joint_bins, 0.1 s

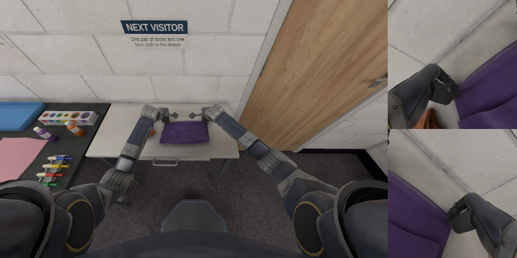R joints 18 44 -64 67 16 -57 39, 615 -65 817, 4 1 -100, 99 11 4, 2, tips 16 34 124, 22 52 126, 4 52 126, -12 47 122, -28 49 109. L joints 22 31 -39 72 11 -59 14, 611 168 817, 3 0 -100, -100 6 -3, 3, tips 16 -32 125, 21 -50 125, 5 -50 126, -13 -47 122, -28 -49 109. Torso joints 609. Base. Head 0 55. Camera 104 0 1460, 57 0 -82, 0 -100 0

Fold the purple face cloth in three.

132 127 128 140 128 119 128 0 128 128 128 128 128 128 128 128 128 128 128 128 128 128 128 130 126 129 140 127 118 128 0 128 128 128 128 128 128 128 128 128 128 128 128 128 128 128 128 128 128 128 128 128
